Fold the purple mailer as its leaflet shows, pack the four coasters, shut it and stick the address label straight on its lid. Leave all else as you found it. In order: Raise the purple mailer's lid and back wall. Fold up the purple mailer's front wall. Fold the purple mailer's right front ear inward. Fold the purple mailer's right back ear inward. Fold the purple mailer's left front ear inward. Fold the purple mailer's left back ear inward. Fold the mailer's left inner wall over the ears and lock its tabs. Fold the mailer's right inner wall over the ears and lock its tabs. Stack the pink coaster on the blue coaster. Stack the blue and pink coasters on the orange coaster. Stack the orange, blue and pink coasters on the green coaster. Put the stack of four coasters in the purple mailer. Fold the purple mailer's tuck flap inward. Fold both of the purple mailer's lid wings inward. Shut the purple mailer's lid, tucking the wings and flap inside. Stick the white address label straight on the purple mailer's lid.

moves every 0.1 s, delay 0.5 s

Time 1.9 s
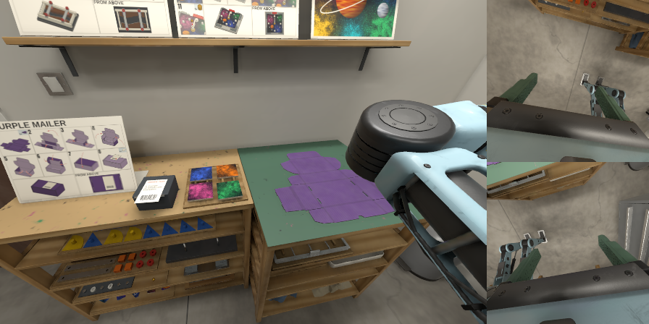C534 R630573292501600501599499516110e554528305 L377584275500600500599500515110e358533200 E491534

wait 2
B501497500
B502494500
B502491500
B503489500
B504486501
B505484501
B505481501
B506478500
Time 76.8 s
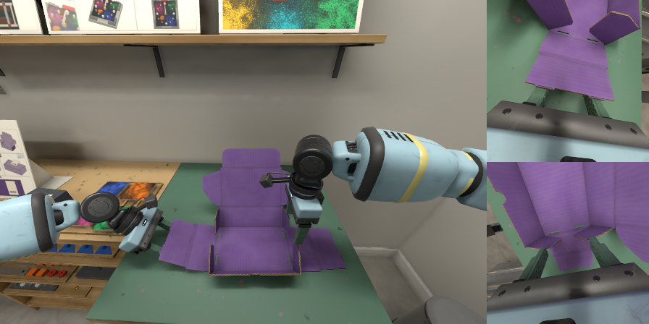C534 R534598319500600500500500600080e602538285 L451620318565576501501500400060e366554263 E502534

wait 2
R499502501500500500530
R499505501
R500509501
R500511500e499503501
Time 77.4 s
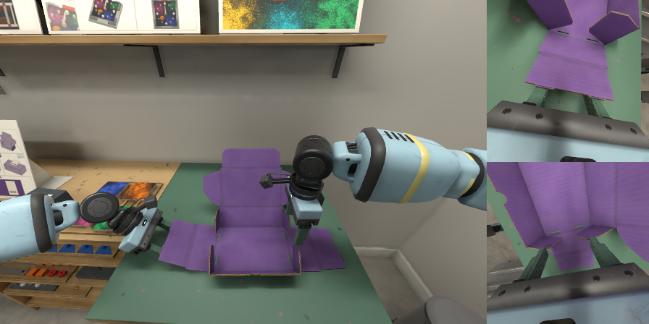C534 R534598319500600500500500600080e603538285 L451620318565576501501500400060e366554262 E502534

R500512500e499503501
R500510499501499500500e499504501
R500507499e500501500
Re500502500
hold
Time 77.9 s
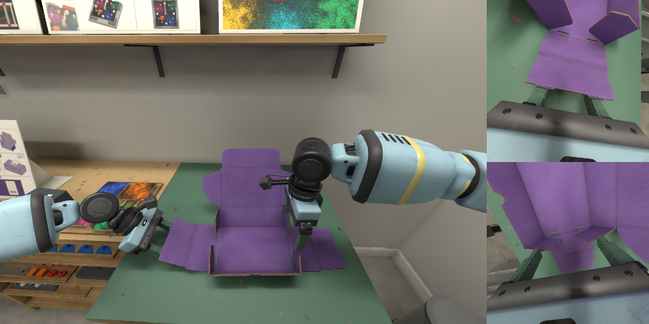C534 R534600319500600500500500600110e602539285 L451620318565576501501500400060e366554262 E502534

hold
R499508500499500499460
R497511500499500499460
R495512499499500500460
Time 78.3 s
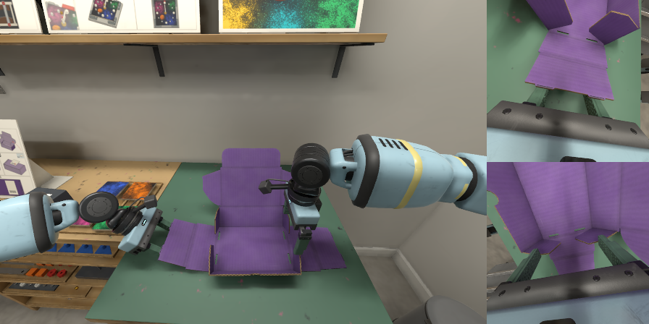C534 R534602319500600501500499600110e602539285 L451620318565576501501500400060e366554262 E502534

R493513498499500500468
R492513498
R493513499
R495512499
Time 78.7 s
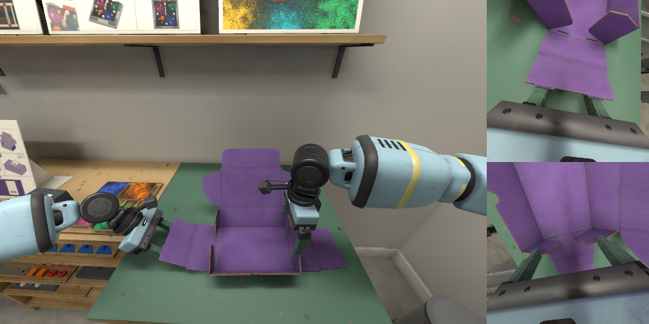C534 R534603319500600501500499600107e602540285 L451620318565576501501500400060e366555263 E502534

R497512498
hold
hold
hold
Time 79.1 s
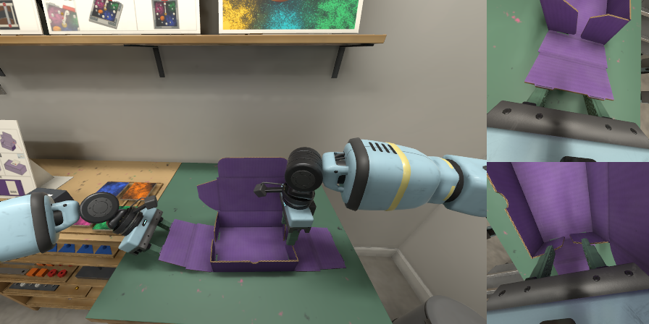C534 R531605319501600501500499600052e600541287 L451620318565576501501500400060e366555263 E502534

R502511499 L510501500500500500460
R502512499 L519501499500500500460
L518494499500500500460
R502512499 L514485501500500501463e504490507
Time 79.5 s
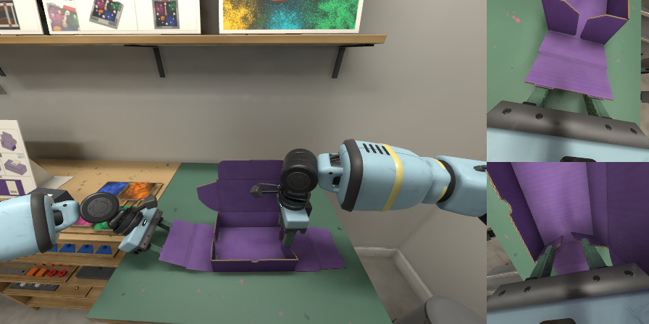C534 R529605319500600501500499600052e598541288 L451620318565576501501500400060e366554263 E502534

L513477502500499502500
L515475502498497504500
L515476505488486506500
L516478509480474507500e518476521
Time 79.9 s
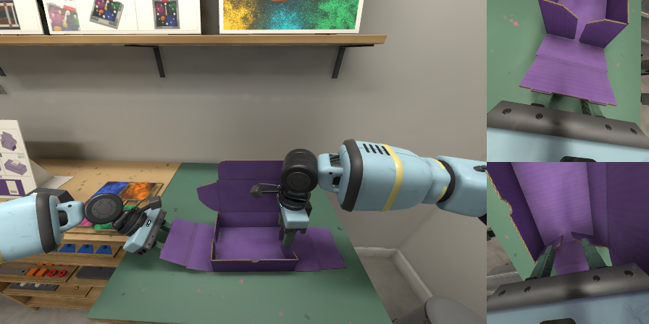C534 R529605319500600501500499600052e599541288 L455620318565576501501500400037e368555265 E502534

L518478506477468509500e521468522
L519478500478466510500e521467520
L520481497480466511500e524469518
L521484496482466512500e530466519
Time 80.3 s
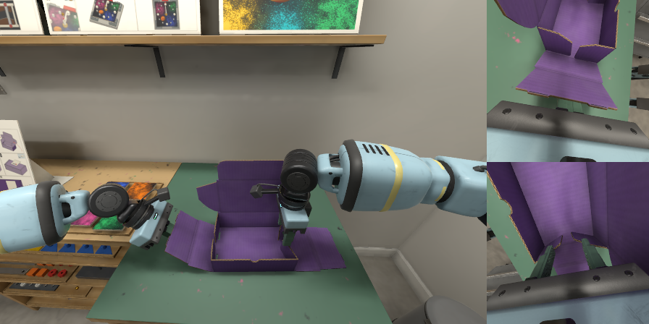C534 R529606320500600501500499600052e598541288 L460613318563578502502500400000e370550268 E502534

L523489496483465513500
L525493497484463515500
L524500499487462515500
L521506503490463514500e547478517
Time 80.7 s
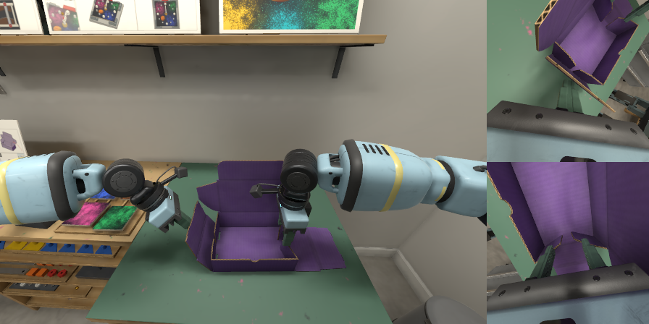C534 R529605319500600501500499600052e598541288 L468602319550587501546474415000e378538276 E502534

L514508504494474510500e534486511
L507505503497488504500e517494505
Le503499501
hold
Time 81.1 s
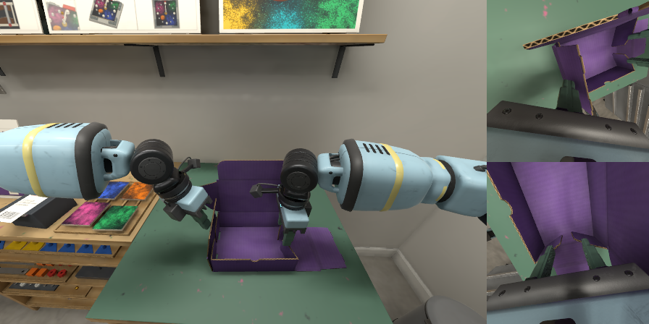C534 R529605319500600501500499600052e598541288 L477596318531595501587472458000e393524285 E502534

hold
L497507505504498504540
L493513507508496509540
L496518507512496510540
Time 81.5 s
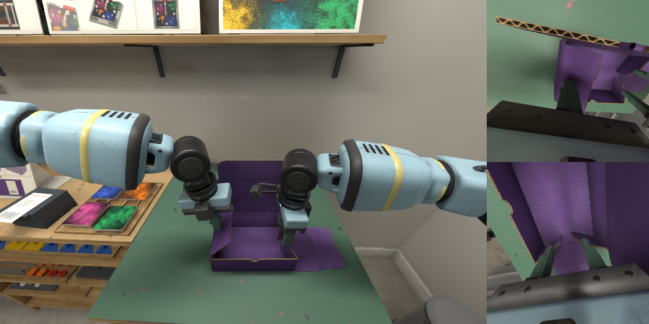C534 R529605320500600501500499600052e598541288 L483598318515599500599485496000e408518290 E502534

L501519507516498509539e518501506
L502519508519499506500e514504506
L500519509521499502500e509509506
L498518509520500500500e502514506
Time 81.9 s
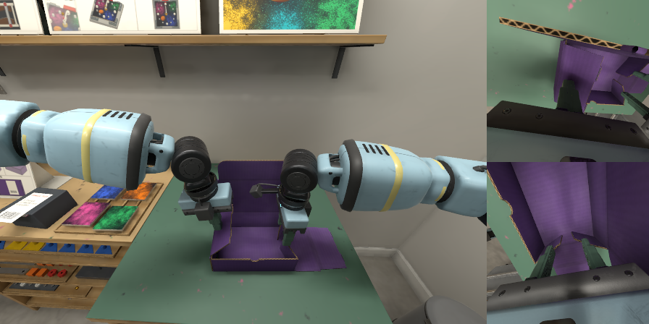C534 R529605320500600501500499600052e599541288 L483599319513599502599487498002e409517290 E502534

L497518509518500500500e503517507
L498518509517500500500
L498517508514500501500
L498515505508500500500
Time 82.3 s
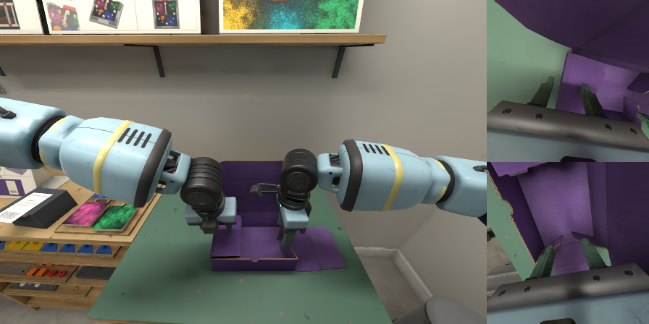C534 R529605319500600501500499600052e598541288 L482606321500597525600500500055e416515292 E502534

L498512503e498516504
hold
L499503501
hold
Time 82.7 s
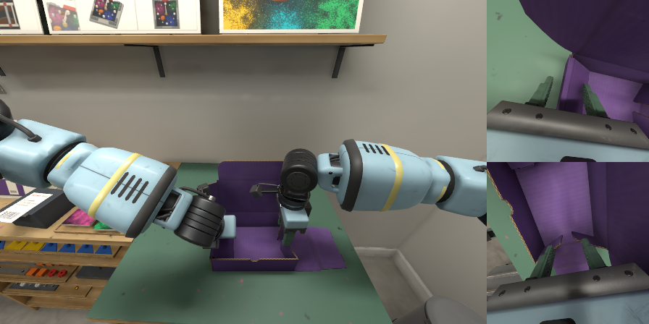C534 R529605319500600501500499600052e598541288 L481613325500586551600499500055e418521295 E502534

L500502501
L500502501500500501460
L500501501500500501460
L500500501500500501460
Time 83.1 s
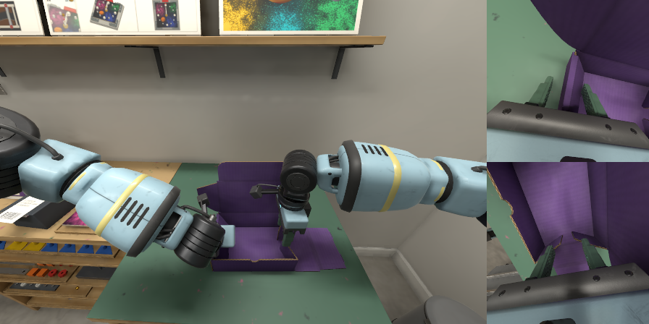C534 R529606320500600501500499600052e598542288 L481618326501582558600499500055e418527297 E502534

L499500502500499500466
hold
hold
hold
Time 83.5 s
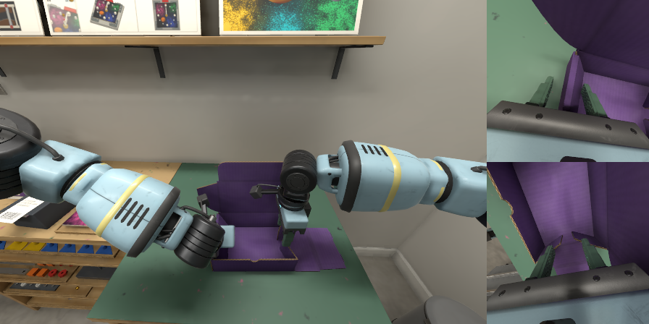C534 R529606320500600501499499600052e598542288 L481618326500582558600499500047e418528297 E502534

hold
hold
hold
L500503501
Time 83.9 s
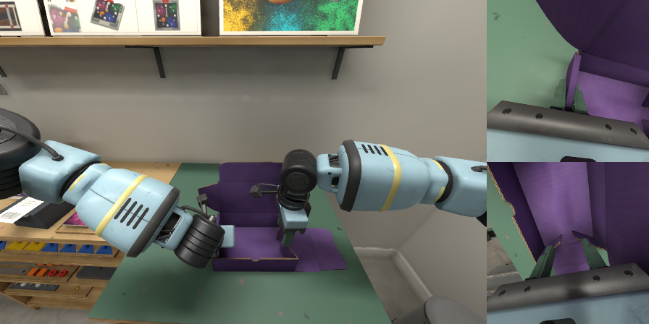C534 R529606320500600501500499600053e598542288 L481618326500582558600499501009e418528297 E502534

hold
L499504501
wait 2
L499507502500500500507
L499509502
L499511502
L499513503501500499500e496517503
L499514503502499499500e494522504
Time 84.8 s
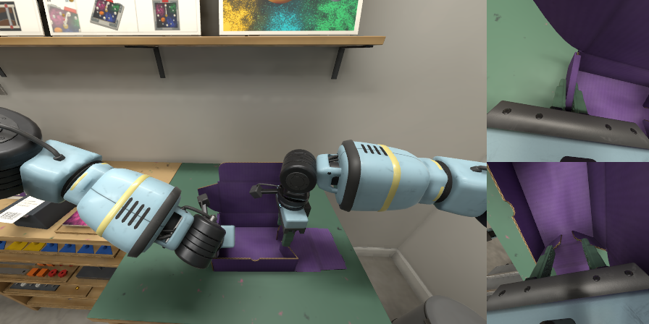C534 R528606320500600501500499600052e598542288 L480618326500582558600500500009e418527297 E502534

L499514503502499499507e495518503
Le497514502
hold
hold
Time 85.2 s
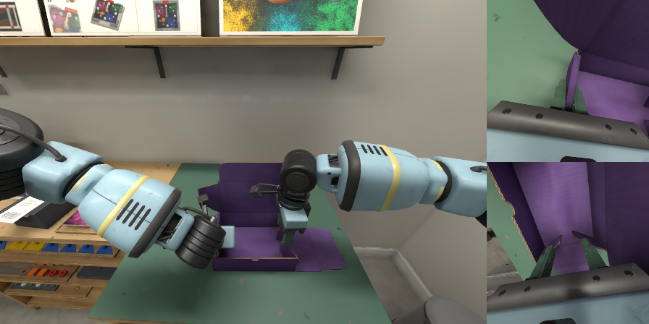C534 R529606320500600501500499600052e598542288 L480618326500581558600500500010e418528297 E502534

R503508499 L499511502501500500490
R504502499
R507494499
R513487501
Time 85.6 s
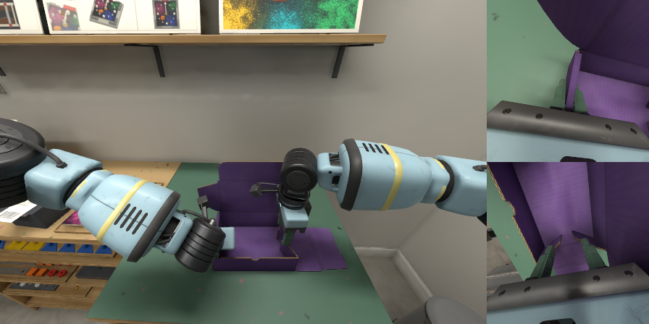C534 R529605320500600501500499600052e598541288 L480618326500580560600500500010e416532297 E502534

R524485502500501500500e520489488
R537488502
R544496501
R546503501
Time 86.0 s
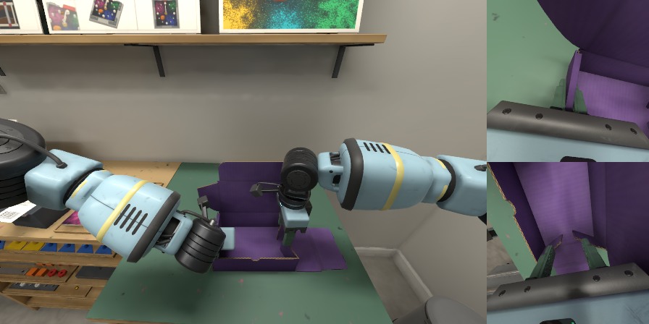C534 R529604319500600500500500600053e598541288 L480618326500580560600500500009e416532297 E502534

R545508502
R544512502500499500500e526505478
R542518502500498500500e524506478
R540522501499498501500
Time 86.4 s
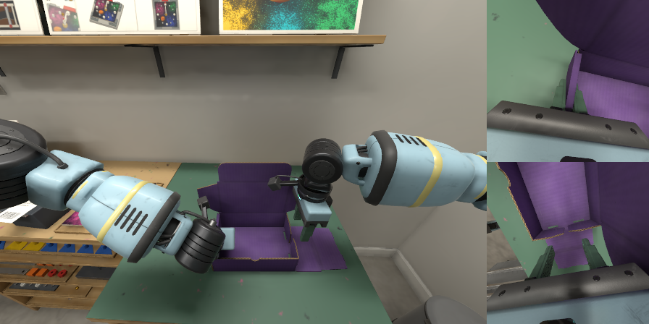C534 R541599319500600500501500600053e606538283 L480619326500580560600500500009e416532297 E502534

R539525501499498501500
R536525502500498500500
R521517501500498500500
R507506501
